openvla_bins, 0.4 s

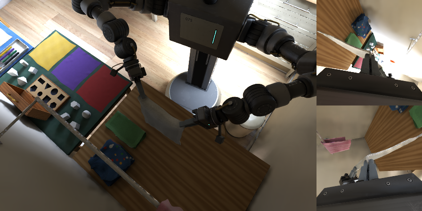R -67 -43 825, 33 93 18, -20 -12 97, 3. L 100 76 761, -78 28 56, -63 -33 -70, 3. Base. Camera 1949, -8 -37 -93

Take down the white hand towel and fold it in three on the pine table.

138 133 125 128 126 124 7 139 131 126 128 127 124 7 128 128 127
